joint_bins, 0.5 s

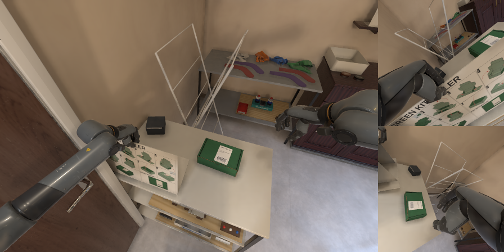R joints 105 109 -125 129 75 -26 23, 521 -335 1245, 6 2 -100, 92 39 6, 31, tips 17 23 123, 26 70 125, 6 71 125, -15 71 121. L joints 13 49 -27 107 39 -52 15, 589 242 1093, 7 -4 -100, -92 38 -8, 0, tips 17 -39 122, 24 -53 124, 6 -52 124, -13 -53 120. Torso joints 920. Base. Head 0 46. Camera 131 0 1676, 70 0 -72, 0 -100 0

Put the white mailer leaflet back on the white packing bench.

128 128 128 128 128 128 128 83 128 128 128 128 128 128 128 128 128 128 128 128 168 112 111 90 139 107 123 0 128 128 128 128 128 128 128 128 128 128 128 128 128 128 128 128 128 128
